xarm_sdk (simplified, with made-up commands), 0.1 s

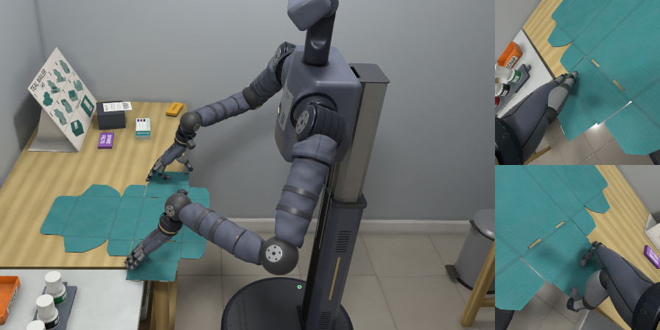R 435 -218 817, -29 -3 -96, 95 12 -29, 85, tips 15 16 107, 16 78 108, 4 155 99, -18 145 97, -38 123 85. L 466 214 817, -28 5 -96, -94 17 28, 31, tips 56 -104 74, 27 -144 97, 5 -155 99, -18 -145 97, -40 -122 87. Base. Camera 396 1326 1880, -11 -83 -54, -99 9 7
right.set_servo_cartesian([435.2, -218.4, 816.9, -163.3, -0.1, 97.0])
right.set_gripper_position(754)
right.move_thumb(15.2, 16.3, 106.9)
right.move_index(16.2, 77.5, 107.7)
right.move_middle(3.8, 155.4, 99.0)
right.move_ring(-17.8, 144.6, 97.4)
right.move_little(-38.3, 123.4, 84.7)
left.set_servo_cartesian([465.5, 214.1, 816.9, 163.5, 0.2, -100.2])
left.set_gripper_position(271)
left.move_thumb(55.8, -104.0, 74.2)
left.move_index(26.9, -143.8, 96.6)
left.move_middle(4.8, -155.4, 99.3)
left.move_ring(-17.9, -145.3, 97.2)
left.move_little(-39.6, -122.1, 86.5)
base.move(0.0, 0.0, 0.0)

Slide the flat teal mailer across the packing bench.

right.set_servo_cartesian([433.4, -218.8, 813.8, -161.9, -0.1, 96.7])
right.set_gripper_position(729)
right.move_thumb(15.2, 16.4, 106.9)
right.move_index(16.1, 78.2, 107.7)
right.move_middle(2.8, 151.4, 104.0)
right.move_ring(-18.3, 144.4, 97.7)
right.move_little(-38.2, 123.5, 84.7)
left.set_servo_cartesian([444.2, 212.7, 814.0, 162.0, -0.3, -99.2])
left.set_gripper_position(139)
left.move_thumb(56.0, -104.4, 74.4)
left.move_index(27.2, -143.2, 97.1)
left.move_middle(5.3, -146.9, 108.7)
left.move_ring(-17.9, -144.7, 96.8)
left.move_little(-40.1, -123.6, 84.6)
